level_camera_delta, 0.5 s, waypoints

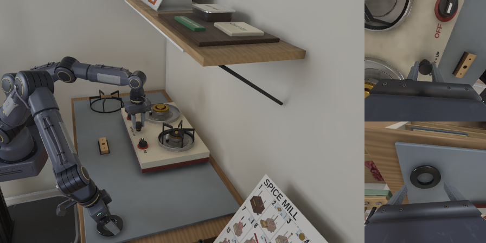R -202 775 696, 35 91 20, -49 0 87, 98. L -172 716 1209, 0 100 0, -87 0 -49, 31. Base. Camera 827, 2 50 87, 100 -4 0

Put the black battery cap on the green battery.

L500512500500500500494 B500500500
